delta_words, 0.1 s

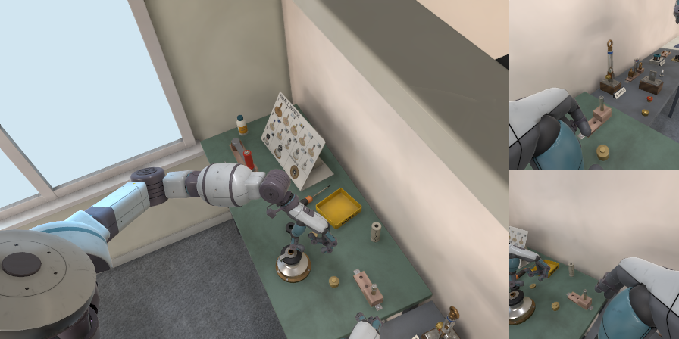R 51 1122 369, -30 88 36, 78 0 63, 119, tips 21 -14 152, 30 130 154, 6 130 155. L -3 1287 700, -7 90 -42, -99 -1 15, 29, tips 24 -24 133, 24 -92 135, 9 -54 92. Camera 1438, -11 77 63, 99 15 0

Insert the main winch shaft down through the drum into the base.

R right 0 tipaway 0t500500500 L right 50 up 2 near 23 tipnear 1 ccw 9t500500500i500500500m500500500
